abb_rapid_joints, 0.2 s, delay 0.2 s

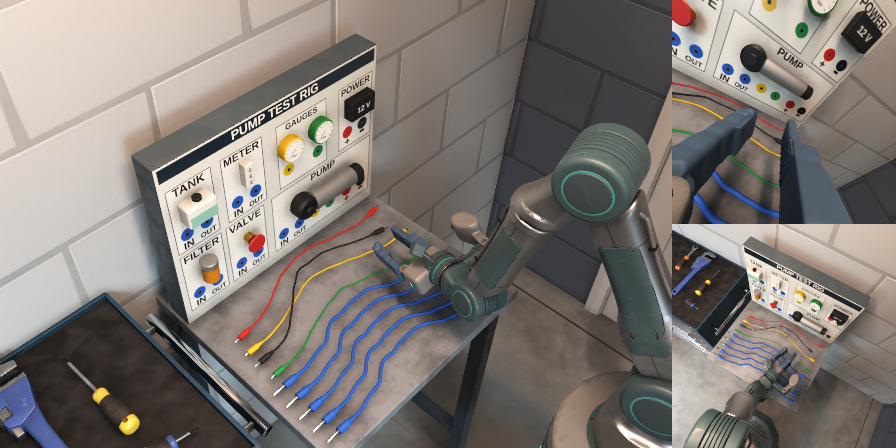R joints -14 25 141 25 -64 156, 596 46 1001, 96 -15 -23, -7 -95 30, 35. Torso joints 134. Base. Camera -77 804 2057, 53 -47 -71, -67 -75 0
MoveAbsJ [-14.0,24.6,141.3,24.6,-64.1,156.2], vmax, fine, tool0;
g_MoveTo 35.3;
Set_torso [134.2];
Set_base [0.0,0.0,0.0];

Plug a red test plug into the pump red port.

MoveAbsJ [-14.3,27.8,141.3,25.7,-70.4,162.9], vmax, fine, tool0;
Set_base [-0.1,0.0,0.0];
